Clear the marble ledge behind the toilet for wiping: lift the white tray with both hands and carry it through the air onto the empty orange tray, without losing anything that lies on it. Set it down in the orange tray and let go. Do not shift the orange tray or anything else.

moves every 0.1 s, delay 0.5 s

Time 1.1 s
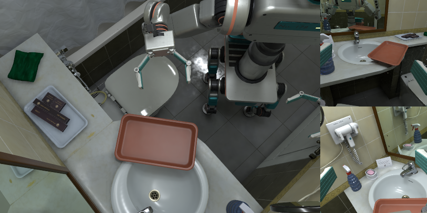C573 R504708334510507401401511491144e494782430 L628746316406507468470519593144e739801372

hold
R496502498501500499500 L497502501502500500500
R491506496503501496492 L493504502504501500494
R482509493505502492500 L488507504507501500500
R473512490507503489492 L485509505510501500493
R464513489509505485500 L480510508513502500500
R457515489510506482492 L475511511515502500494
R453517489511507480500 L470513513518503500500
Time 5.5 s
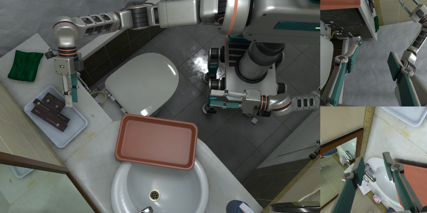C573 R414751337494568427520572566034e477747428 L558774346403517518489406531056e696795355

R494503505502505496492 L493503503504501500494e499489488
R486508510503509492500 L485506506509502500500e490493495
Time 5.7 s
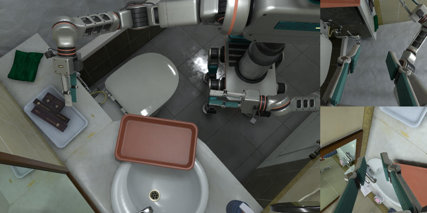C573 R413751337493570428523571567030e476746428 L557774347403517519489405529053e696794354

R483509512504511491500 L481507508511502500500e487493496
R487507510503509493500 L485505506509501500500e491490493
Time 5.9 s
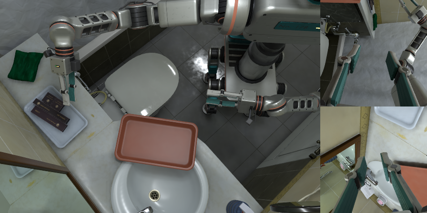C573 R410753339494571430531568567030e476744427 L553776348403516520489403522053e693793354

L492503503e499487487
R496502504501504497492 L495502501503500500493e501487487
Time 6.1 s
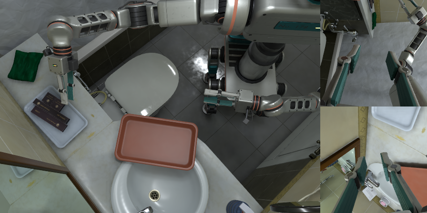C573 R409753340493572431533567567030e476744427 L552776349403515521489403520053e694791352

R491504507502506495500 L492504503505501500500e496493494
R487507510503509493494 L488505505507501500494e489498501
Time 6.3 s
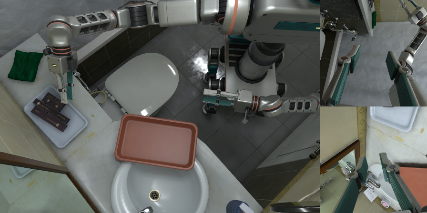C573 R407755341493573432539564566022e476742427 L550777350404514523489402516047e692790352

R487507511503509493500 L485505507509501500500e486500504
R490505509502508494500 L487504506508501500500e488500504
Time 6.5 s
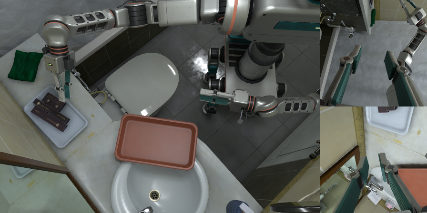C573 R405756343493575434545562565022e475741427 L547778351404513524489401511047e691788350

L491502504e492499502
L496502502
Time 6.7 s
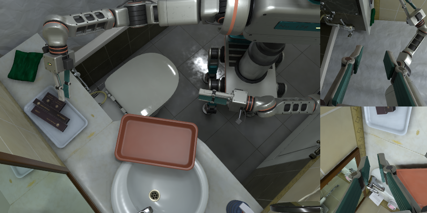C573 R404756344493575434547561564014e475740426 L546778351404513524489401509040e691787348

hold
hold
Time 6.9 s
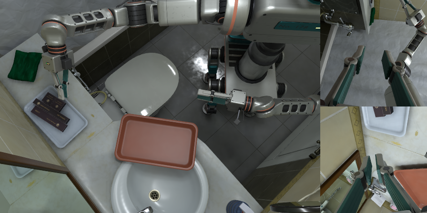C573 R402757345493577436552558563006e475738426 L544779352404512525489401505034e689787349

hold
R500502500 L500502500
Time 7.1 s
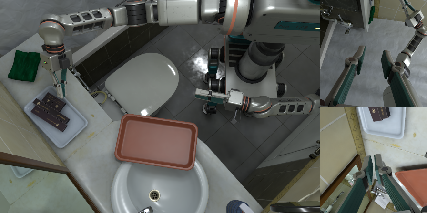C573 R401758347492577437557555561006e475737426 L542780353404510526489401501034e687787349

R500508500501500500500e500507498 L500507500501500500500e500507499
R500517500e500515497 L500516500e500517497
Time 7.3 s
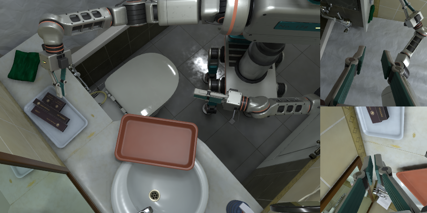C573 R400758347492578437558555561006e475737426 L542780353404510527490401500034e687787349

R500527499502500500500e500524495 L500526500e500528496
R500535498e500531496 L500534499501500500500e500535495
R500537499e500535495 L500536500501500500500e500538495
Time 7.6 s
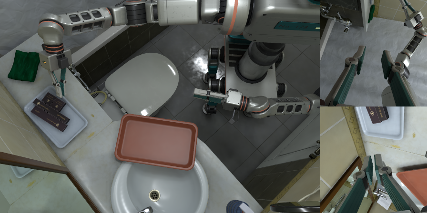C573 R400758347492578438558555561006e475737426 L542780353404510527490401500034e687787349

R500535499501500500500e500535495 L500534500e500537493
R500532500e500534494 L500531500501500500500e500536491
